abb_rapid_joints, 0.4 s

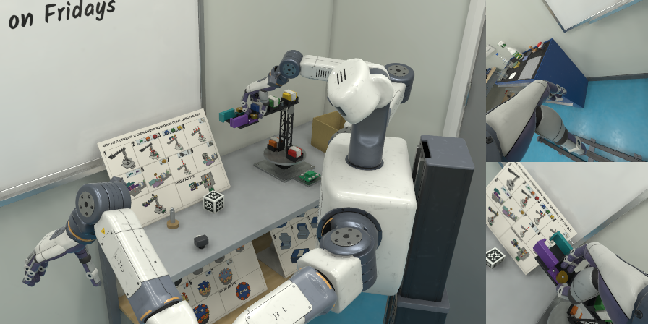R joints 62 117 -58 107 93 -52 13, 388 -613 299, 7 -5 -100, 96 -28 8, 31, tips 15 24 124, 24 70 126, 6 70 125, -10 40 66, -21 39 60. L joints 80 55 -52 100 65 -90 36, 599 309 332, 0 0 -100, -100 0 0, 96, tips 15 12 123, 21 -106 124, 4 -106 125, -13 -107 122, -28 -104 102. Torso joints 632. Base. Camera 121 1047 1039, 16 -86 -48, -98 -19 1
T_ROB_R: MoveAbsJ [62.1,116.6,-58.2,106.9,93.3,-51.9,13.3], vmax, fine, tool0;
T_ROB_R: g_MoveTo 31.2;
T_ROB_R: Set_thumb [14.8,23.7,124.4];
T_ROB_R: Set_index [23.8,70.1,125.7];
T_ROB_R: Set_middle [5.9,69.8,125.2];
T_ROB_R: Set_ring [-9.9,40.1,65.9];
T_ROB_R: Set_little [-21.1,38.8,59.8];
T_ROB_L: MoveAbsJ [79.8,55.5,-52.4,99.8,65.2,-90.5,35.7], vmax, fine, tool0;
T_ROB_L: g_MoveTo 96.0;
T_ROB_L: Set_thumb [15.1,12.0,123.1];
T_ROB_L: Set_index [21.1,-105.6,124.2];
T_ROB_L: Set_middle [4.0,-106.2,125.3];
T_ROB_L: Set_ring [-12.5,-106.9,121.5];
T_ROB_L: Set_little [-28.1,-104.4,102.2];
Set_torso [632.4];
Set_base [0.0,0.0,0.0];

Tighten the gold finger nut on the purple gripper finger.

T_ROB_R: MoveAbsJ [62.1,116.7,-59.6,107.2,93.0,-50.5,13.2], vmax, fine, tool0;
T_ROB_R: g_MoveTo 25.6;
T_ROB_R: Set_thumb [14.8,28.7,124.4];
T_ROB_R: Set_index [23.8,64.1,125.7];
T_ROB_R: Set_middle [5.9,64.8,125.2];
T_ROB_R: Set_ring [-10.0,40.3,65.4];
T_ROB_R: Set_little [-20.7,39.2,59.6];
